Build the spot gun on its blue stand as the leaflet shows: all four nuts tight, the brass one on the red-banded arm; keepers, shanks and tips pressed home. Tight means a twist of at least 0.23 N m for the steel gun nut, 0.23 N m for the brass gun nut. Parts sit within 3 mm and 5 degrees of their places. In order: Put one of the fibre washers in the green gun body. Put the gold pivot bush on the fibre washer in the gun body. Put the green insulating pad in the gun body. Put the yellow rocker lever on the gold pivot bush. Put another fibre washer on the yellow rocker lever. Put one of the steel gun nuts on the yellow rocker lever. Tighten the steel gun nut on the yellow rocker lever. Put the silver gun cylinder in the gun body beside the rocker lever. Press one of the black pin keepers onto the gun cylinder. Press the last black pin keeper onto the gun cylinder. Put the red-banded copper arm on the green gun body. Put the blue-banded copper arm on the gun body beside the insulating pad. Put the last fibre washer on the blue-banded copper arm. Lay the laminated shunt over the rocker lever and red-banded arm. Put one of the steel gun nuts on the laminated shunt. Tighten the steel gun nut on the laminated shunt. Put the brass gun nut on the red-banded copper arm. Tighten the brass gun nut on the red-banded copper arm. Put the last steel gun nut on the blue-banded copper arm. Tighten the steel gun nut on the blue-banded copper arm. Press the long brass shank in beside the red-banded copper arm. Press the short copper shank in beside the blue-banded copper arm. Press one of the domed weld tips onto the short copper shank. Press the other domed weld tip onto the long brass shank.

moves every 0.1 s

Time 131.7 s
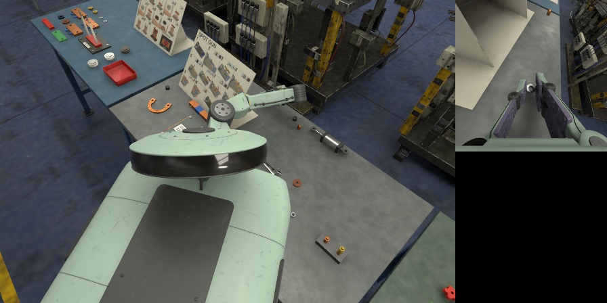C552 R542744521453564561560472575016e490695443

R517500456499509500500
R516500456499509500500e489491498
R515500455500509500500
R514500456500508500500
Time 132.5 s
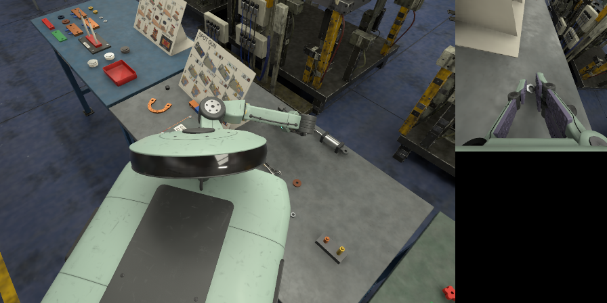C552 R554744485470563572577472557016e484689441

R508503475500504501500
R506504481500504500500
R504507488500503500500
R502506493500502500500
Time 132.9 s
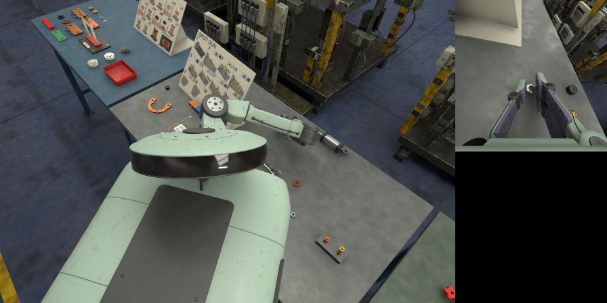C552 R557746477474562574581472552016e485686441

hold
R500501500
hold
hold
R500500500500500500515
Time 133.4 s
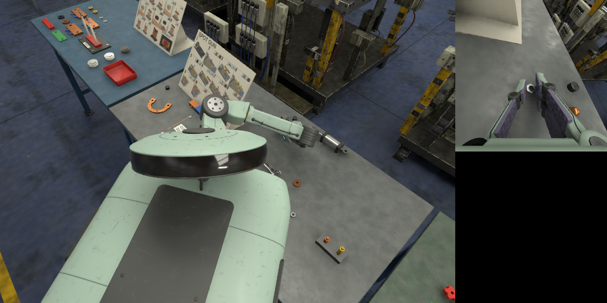C552 R557746476474562574581472552016e485686441

hold
hold
hold
hold
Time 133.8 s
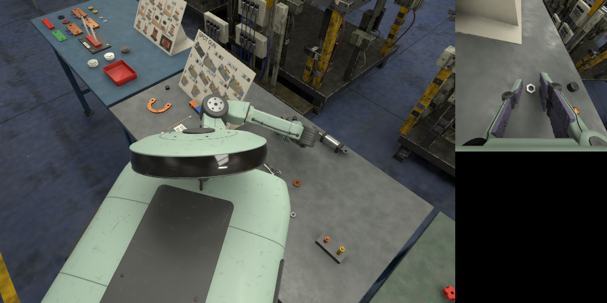C552 R557746476474562574581472552031e485686441

hold
R501496500499499499500
R502487501498498496500
R506480503494495492500
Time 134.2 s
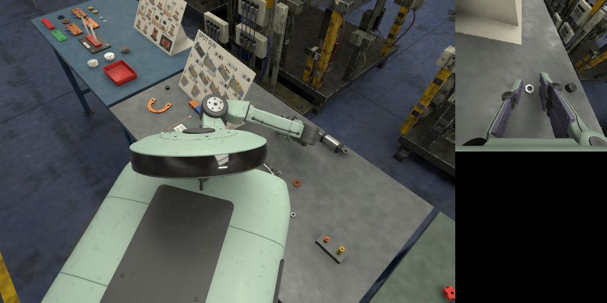C552 R557744476475564573579470553031e485686441

R512482506489490486500
R517488508486487483500e503507502
R520492510485486482500
R522493510485485483500
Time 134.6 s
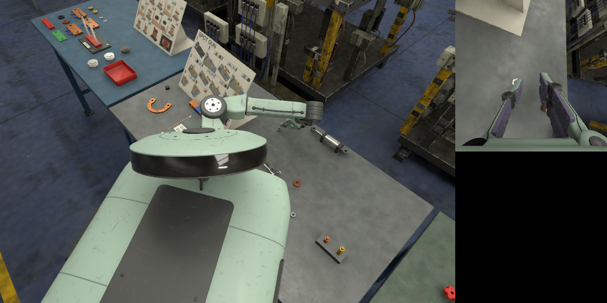C552 R563738479479579558564466569031e486688441

R522496510484484484500
R523498510484483485500
R523499511484482487500
R523500511483482488500
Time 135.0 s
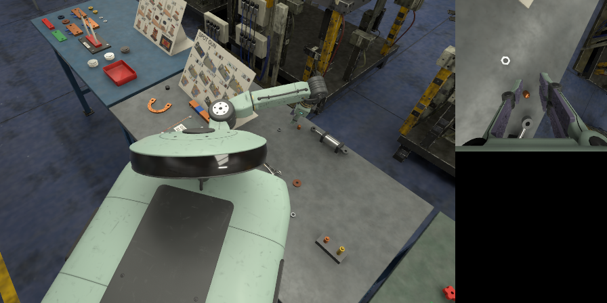C552 R574736484489595529532476592031e495695443

R522501510483482489500
R522500511485483491500
R523500511488487494500
R518500509492491496500
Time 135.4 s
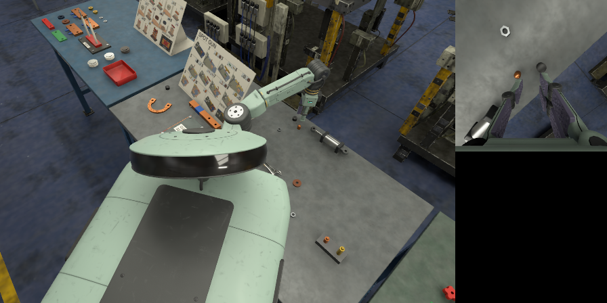C552 R584737489498600504507497600031e510697441

R510500504496496498500
hold
R500499501501500500500
R499500501
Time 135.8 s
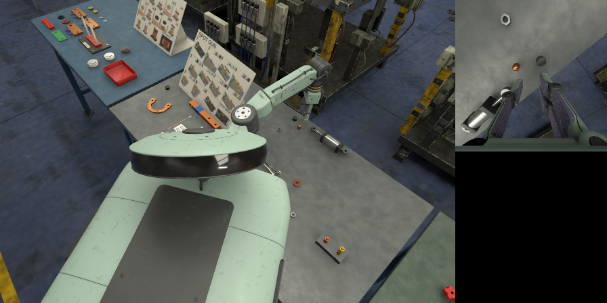C552 R586737490500600500503500600031e514697440

B499502500
B494508500
B486517500
B479526500
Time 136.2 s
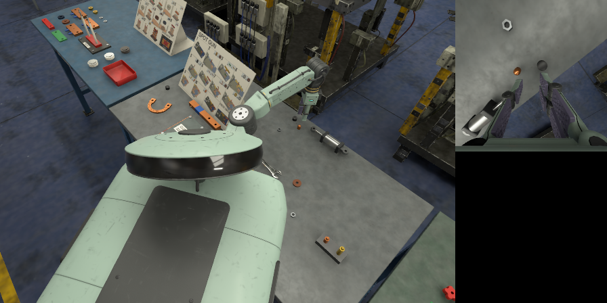C552 R582737488499600500503500600031e510697438

B475532500
B474534500
B475533500
B477529500
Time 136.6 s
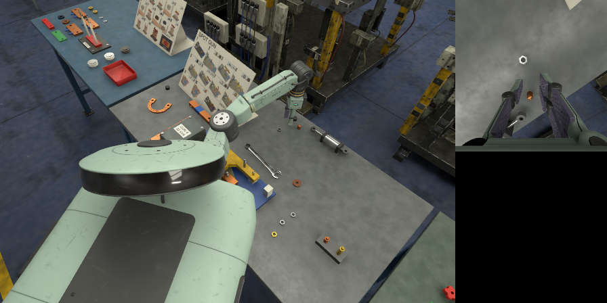C552 R565737481500600500503500600031e493697431

B482523500
B489514500
B496505500
hold
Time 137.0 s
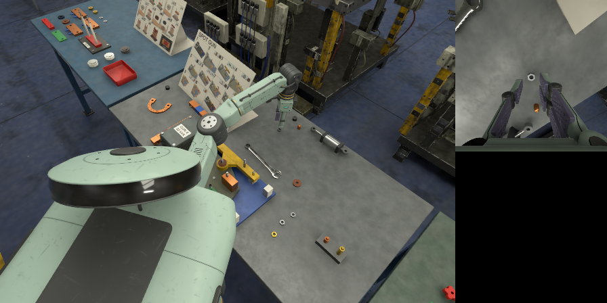C552 R557737478500600500503500600031e485697428

hold
hold
hold
hold
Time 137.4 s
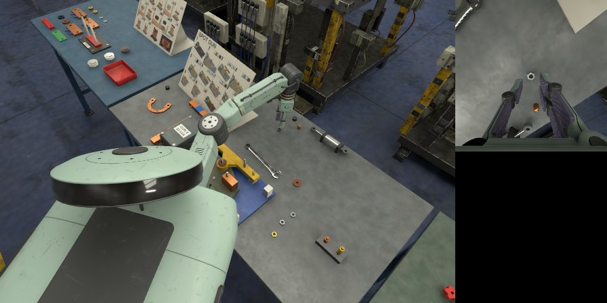C552 R557737478500600500503500600031e485697428

R500502500
R500509500500498500500
R500517500500494500500
R500521500500488500500
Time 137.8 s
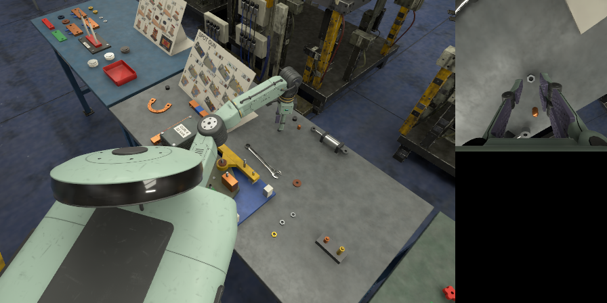C552 R557742478499600500496500600031e485700429

R499519500500484499500
R499515500500488499500
R499512501
hold
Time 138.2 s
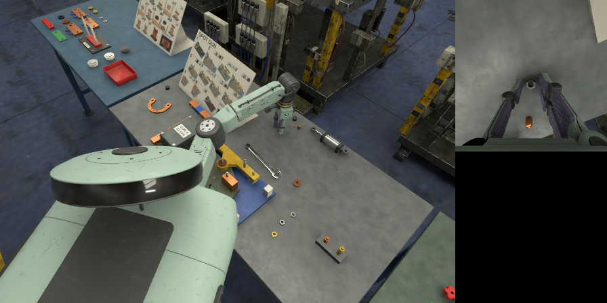C552 R557748478500600500483500598031e483704430

hold
R500500499
hold
R500500500500500500476
hold
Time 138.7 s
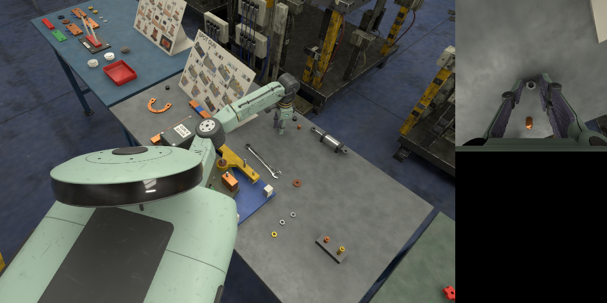C552 R557748478500600500483500598031e482704430

hold
hold
hold
hold
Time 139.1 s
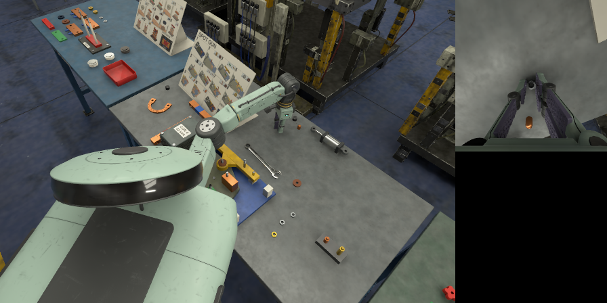C552 R557748478500600500483500598017e482704430

hold
hold
R500498500
R498488498500498500500
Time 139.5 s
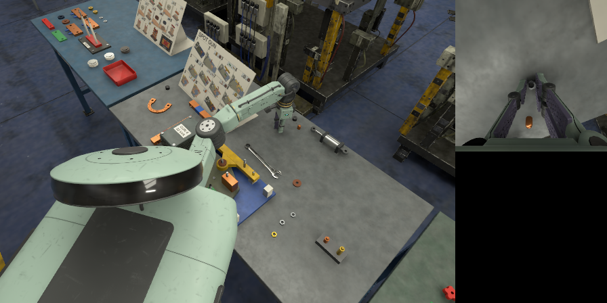C552 R557747478500600500482500598016e482704430

R493477494500496500500
R481472484500491500500e475486505
R470472474500486500500e455477505
R463477467499484500500e446472502
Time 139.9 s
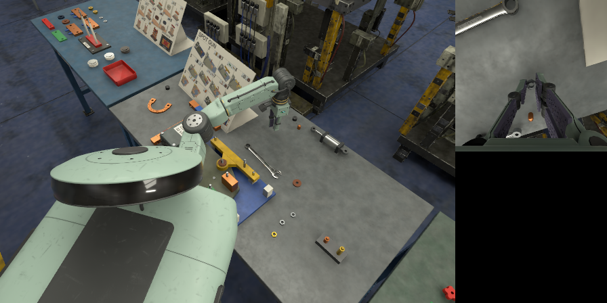C552 R548736470501600502467498594016e471698431

R459481462498483500500e443469497
R457486461498482500500e444473493
R457488461498482501500e449483491
R457489461498482501500e452490489
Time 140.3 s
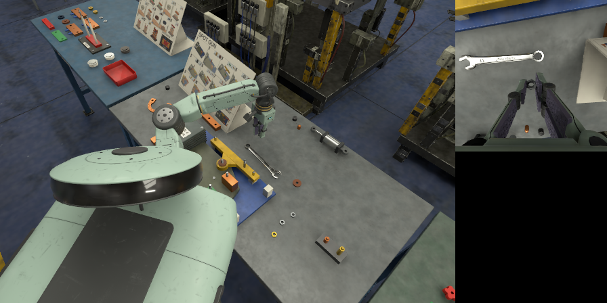C552 R530729453500600502444499583016e447687428

R456489461498482501500e452490486
R456489461498482500500e453490483
R457489461498483500500
R458490462499483501500
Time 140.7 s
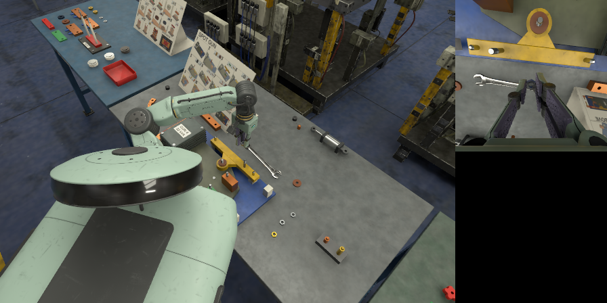C552 R511725436501600501424500565016e426683421

R459491462499483501500
R464493467498485500500e464493476
R469496472498487500500
R477502479499491501500
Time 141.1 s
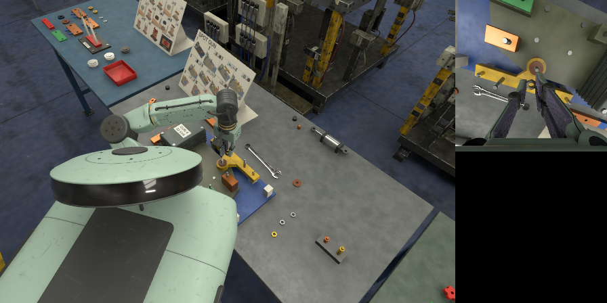C552 R496722422500600501412500548016e410681411

R484505485499495501500
R492504493
hold
R500501500
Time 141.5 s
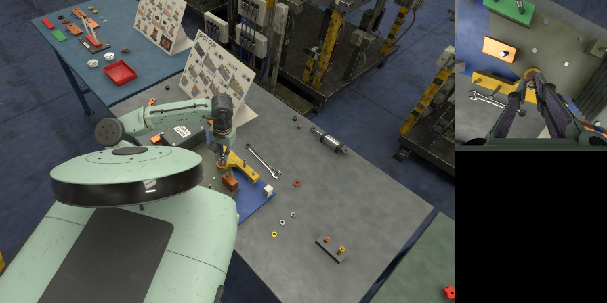C552 R494724420500600500411500546016e406681408

hold
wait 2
R500501500
R499503501
R499505502
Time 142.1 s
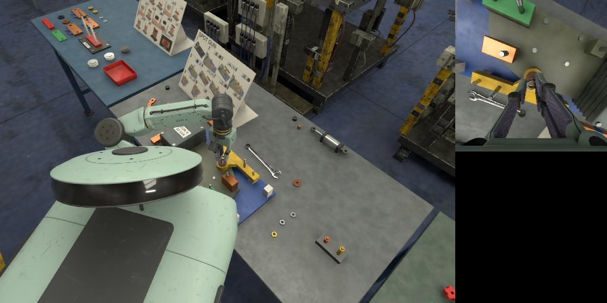C552 R493724420500600500411500546016e406682408

R499505502501500499500
R499505502
R498505502
R499506502
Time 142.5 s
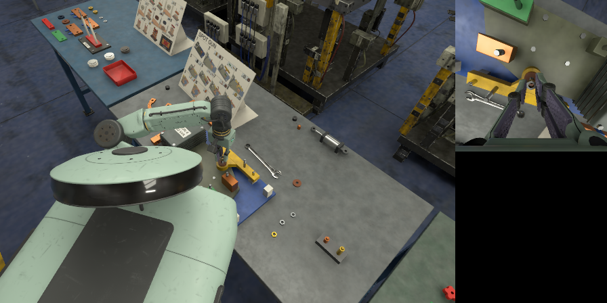C552 R493726420501600501411500546016e405684408

R500506501
R500505500
R500505499
R500506500
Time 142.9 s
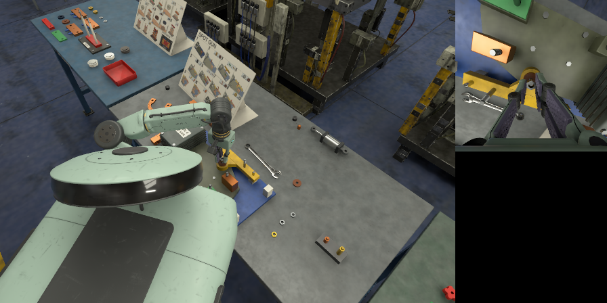C552 R493729421501600501411500546016e405685408

R500506500
R500506500
R500504500
hold
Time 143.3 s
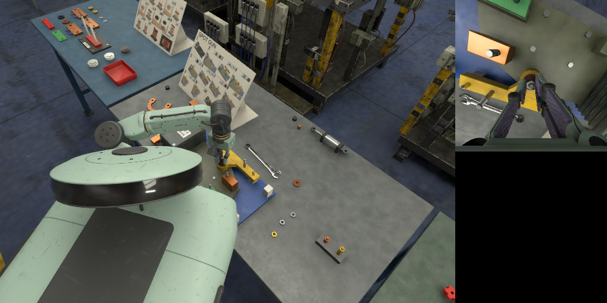C552 R493731421501600501411500546016e404686408

hold
R500502501500521500500e500508503
R500502501500541500500e499502500
R500502501500550500500e500504501
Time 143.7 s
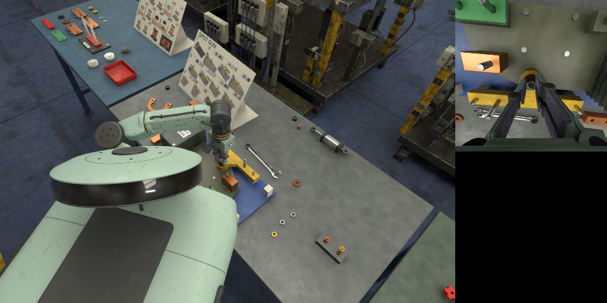C552 R493731421501600500435500576016e404687408

R500502501500551500500e499499499
R500502501500552500500e500503501
R500502501500551500500e501499500
R500502501500550500500e501504502
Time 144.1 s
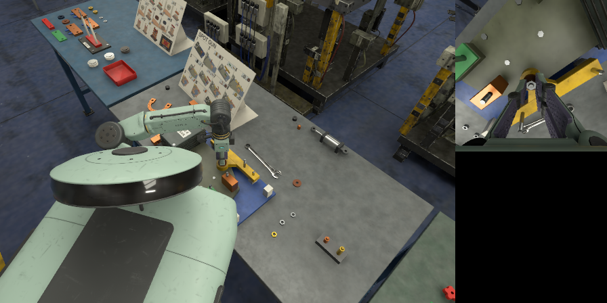C552 R493731421501600500495500600016e404687408

R500502501500551500500e499498499
R500502501500551500500e501502501
R500502501500551500500e500499500
R500502501500551500500e501501501
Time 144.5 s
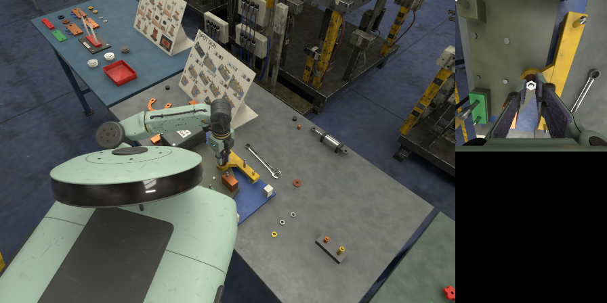C552 R493731421500600499571500570016e405687409

R501502501501551500500e501498500
R501502501500552500500e501503502
R501502501500552500500e500498500
R501502501500551500500e500501501
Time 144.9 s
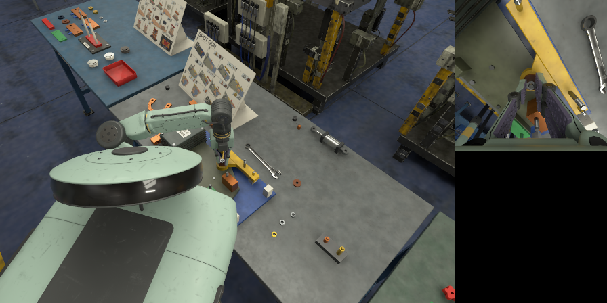C552 R493731421500600499600500501016e405687409

R501502500500551500500e500499500
R501501500500550499500e500503501
R501501500500550499500e499499499
R501501500500551500500e501503502
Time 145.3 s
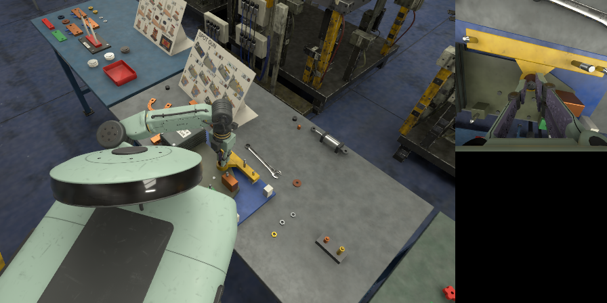C552 R493731421499600500574500432016e405687409

R501501500500547500500e502513506
R500501500500529500500
R500501500500511500500
hold
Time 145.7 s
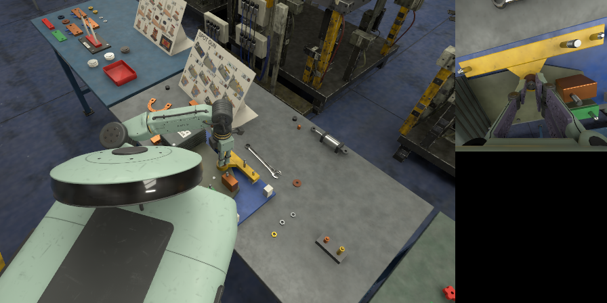C552 R493731421499600500545500411016e406690411

hold
R500501500500499500515
R500500500500499500509
hold
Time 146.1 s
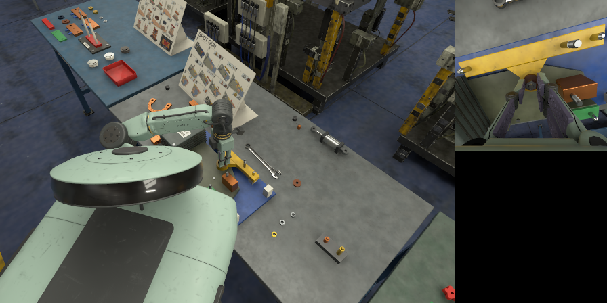C552 R493731421499600500546500411025e406690411

R500499500500496500500
R500499500500475500500e498486494
R500500501500454500500e496476489
R499500501500444500500e496472486
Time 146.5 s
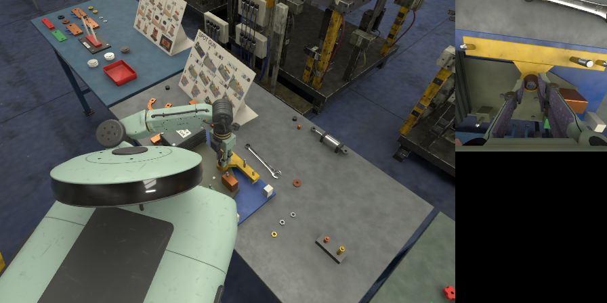C552 R493731421499600500580501440025e405685409

R499500500500442500500
R499500500500441500500
R500500500500442499500e498490493
R499499500500442500500e498502499
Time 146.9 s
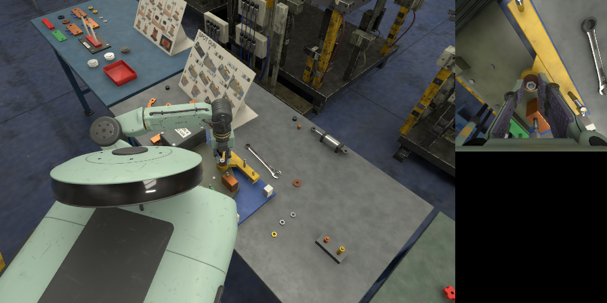C552 R493731421500600499597500524025e404677404

R500500500500442500500e498502500
R500500500500443500500e499499499
R499500499500441500500e498503500
R499500499500442500500e499501499
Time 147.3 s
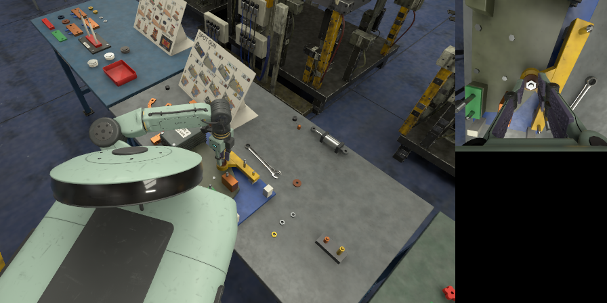C552 R493731421501600499544500590025e404678404

R500500500500441500500e500499499
R500500500500442500500e500502501
R500500499500441500500e500498499
R500500499500442500500e501499500
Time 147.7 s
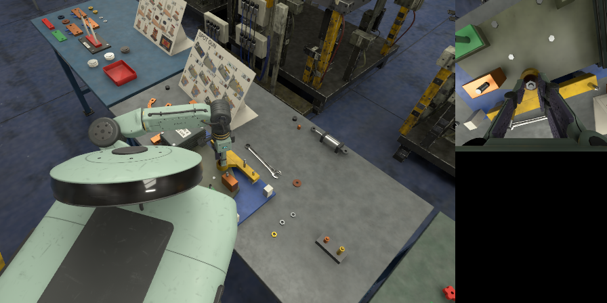C552 R493731421501600500460500592025e404677404

R500500499500442500500e501503502
R501500500500442500500e501499500
R501500500500442500500e503499501
R501500500500441500500e501500501
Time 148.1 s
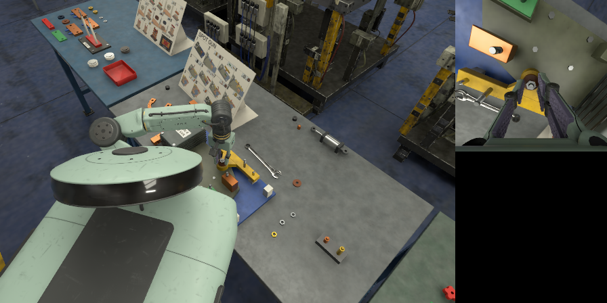C552 R493731421500600501404500528025e404677404

R501500500500442500500e501499501
R501500500500442500500e501503503
R501500500500441500500e500500501
R500500501500441500500e500499500
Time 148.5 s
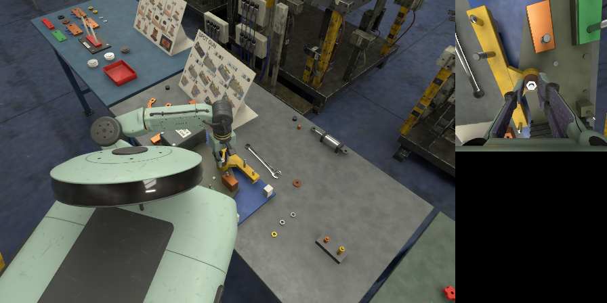C552 R493731421499600501416500445025e405677405

R500500500500446500500
R501500500500465499500
R500500500
hold
